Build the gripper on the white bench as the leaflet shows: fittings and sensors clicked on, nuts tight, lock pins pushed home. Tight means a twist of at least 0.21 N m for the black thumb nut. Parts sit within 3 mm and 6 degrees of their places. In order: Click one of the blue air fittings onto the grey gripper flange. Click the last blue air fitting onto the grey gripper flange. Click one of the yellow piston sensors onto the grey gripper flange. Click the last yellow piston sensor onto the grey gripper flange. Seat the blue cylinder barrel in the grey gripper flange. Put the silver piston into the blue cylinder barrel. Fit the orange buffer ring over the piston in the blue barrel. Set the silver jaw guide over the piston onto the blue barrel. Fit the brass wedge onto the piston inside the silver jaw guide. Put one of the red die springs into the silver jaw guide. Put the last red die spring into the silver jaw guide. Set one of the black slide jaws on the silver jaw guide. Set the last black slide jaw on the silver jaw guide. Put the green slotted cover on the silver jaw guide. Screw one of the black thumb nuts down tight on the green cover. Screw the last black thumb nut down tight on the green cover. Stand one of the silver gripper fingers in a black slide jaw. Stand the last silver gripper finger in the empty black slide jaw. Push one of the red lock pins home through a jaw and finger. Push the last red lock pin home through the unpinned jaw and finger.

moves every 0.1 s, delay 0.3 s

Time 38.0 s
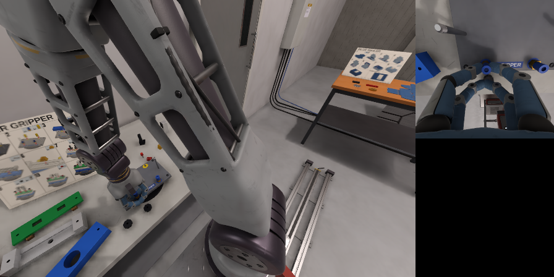C541 R434631312500600502567499574007t518491645i518514645m482504645r482495645e473483295

R500511500498499499500
hold
hold
hold
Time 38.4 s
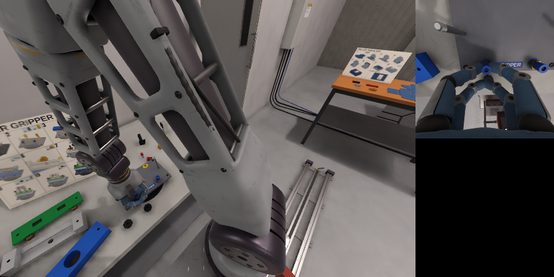C541 R434631312499600504567498574006t518491645i518513645m482504645r482495645e473483295

R500507500
R500503500
R500500500
R500497500
R500496500
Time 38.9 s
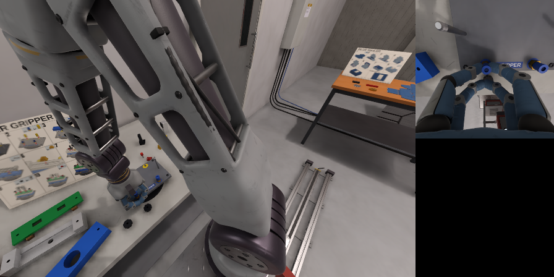C541 R434630312500600504567497574006t518491645i518513645m482504645r482495645e473483295

hold
hold
Rt500517491i500474486m500475485r500525485
Rt500501500i500499500m500499500r500501500
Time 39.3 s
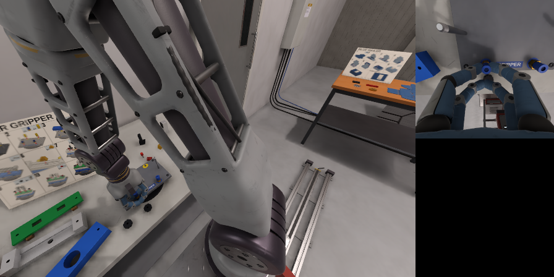C541 R434630312501600502566498575006t518491645i518514646m482504645r482495645e474483295

Rt500499500i500499500m500501500r500499500
Ri500500499
Rt500500499i500499499m500500499r500500499
Rt500500499i500499499m500500499
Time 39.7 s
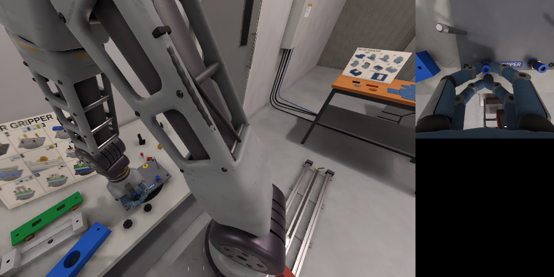C541 R434630312501600502567498575009t518490645i518515646m482504646r482494646e474483295

Rt500496499i500503499m500504499r500496499
Rt500492500i500506499m500510500r500491500
Rt501492501i500506500m500511501r500490501
Rt501496502i500503501
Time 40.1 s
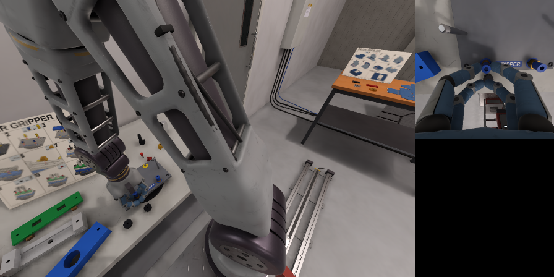C541 R434629312500600502567498575013t518488645i518517646m482507646r482492645e474482295

R501493500t501497501i500503501m500508501r500493501
R501481500t500497501m500506501r500494501
R501470508
R502466523i500499500
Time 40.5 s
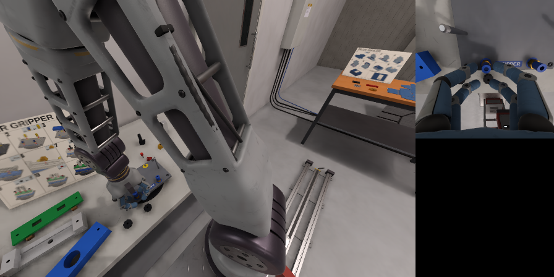C541 R434629312500600502567498575026t519480646i518523646m482517646r482483646e474482295

R503470537
R504477547
R504484553
R505487555
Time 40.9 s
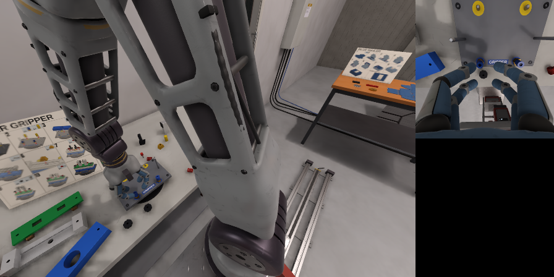C541 R434617318500600502567499575030t518478647i518524647m482522647r482478647e484478292

R505492556500500499500
R505496556
R505502556500500500500
R505506555
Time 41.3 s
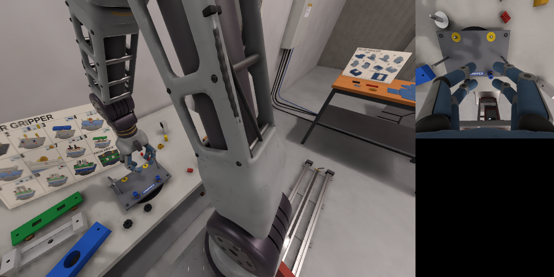C541 R436610340500600501567499575029t518478647i518523647m482522647r482478647e488478299

R505511555500500500500
R505514554
R505515554500501500500
R505515554
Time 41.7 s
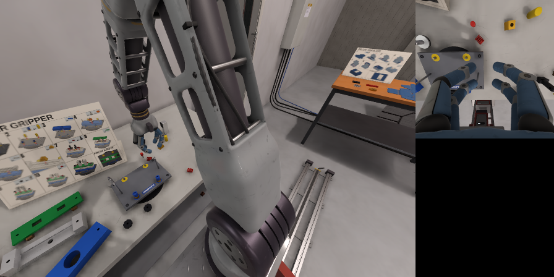C541 R438611363500600500567500575029t518478647i518523647m482522647r482478647e485482311

R504517554
R504518552
R504521542
R503525526
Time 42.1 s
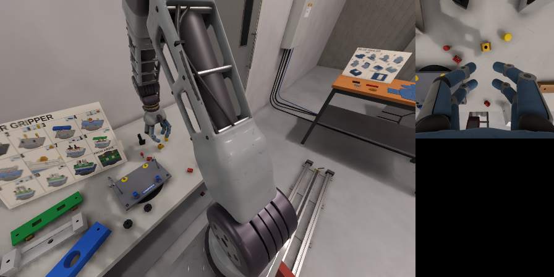C541 R440618386500600499567501574029t518478647i518523647m482522647r482478647e482491327

R501522511
R500511504
R500502501500500500500
hold
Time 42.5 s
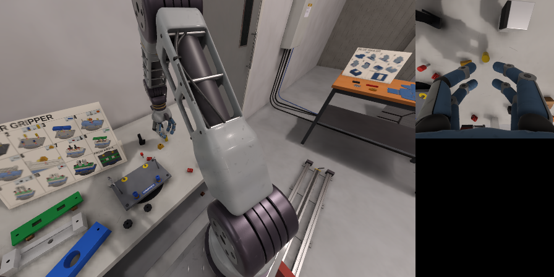C541 R441627401500600499567500574029t518478647i518523647m482522647r482478647e480501340

hold
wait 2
R498510500
R497520501
R498521501
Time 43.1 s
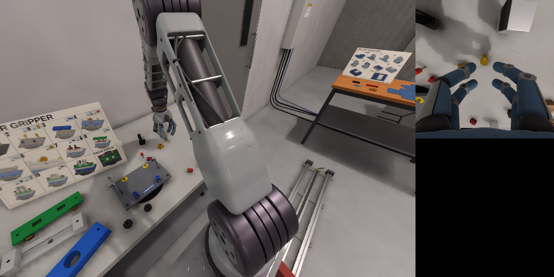C541 R441629401500600499567500574029t518478647i518523647m482522647r482478647e479503341

R499514500
R500508499
R500503500
hold
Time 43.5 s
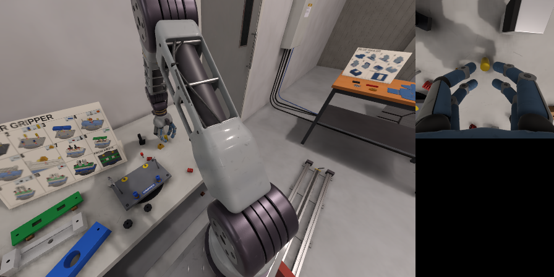C541 R440635401500600499567500574029t518478647i518523647m482522647r482478647e477506344

Rt500502500i500498500m500498500r500502500
Rt500506500i500495500m500494500r500505500
hold
Rt500506500i500495500m500494500r500505500
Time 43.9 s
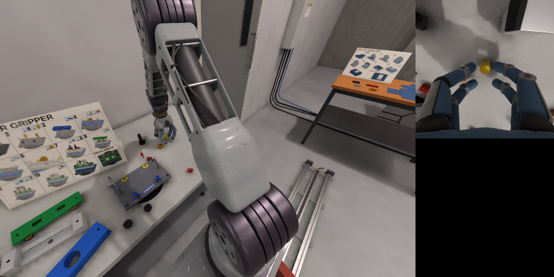C541 R440637401500600499567500574029t518478647i518523647m482522647r482478647e476507345

Rt500506500i500495500m500494500r500506500
Rt500506500i500495500m500494500
Rt500501500i500499500m500494500r500506500
Rm500494500r500506500
